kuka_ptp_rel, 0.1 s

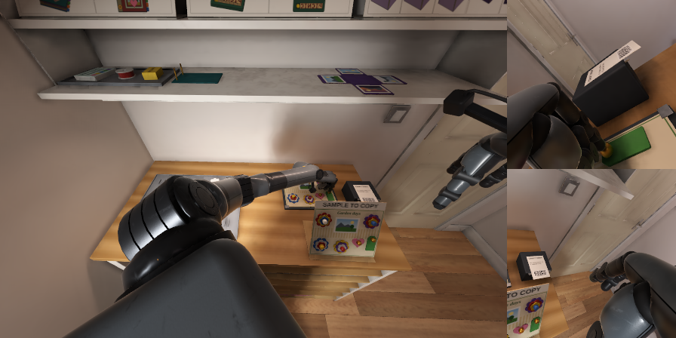R joints 95 50 -57 102 -108 96 -111, 505 13 476, 0 0 -100, 100 0 0, 96, tips 17 -13 122, 29 106 123, 6 107 125, -18 107 121. L joints 31 34 -28 59 74 -26 -35, 724 277 42, 31 -16 -94, -84 41 -35, 0, tips 23 -44 81, 23 -47 124, 6 -44 75, -13 -40 67. Torso joints 772. Base. Head 54 44. Camera 99 67 710, 42 58 -70, 81 -59 0

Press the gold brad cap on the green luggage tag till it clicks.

R: PTP_REL {A1 0.01, A2 -0.17, A3 -0.09, A4 -0.28, A5 -0.07, A6 -0.06, A7 -0.12}
L: PTP_REL {A1 0.48, A2 -0.51, A3 0.17, A4 -1.48, A5 1.42, A6 0.04, A7 -1.94}
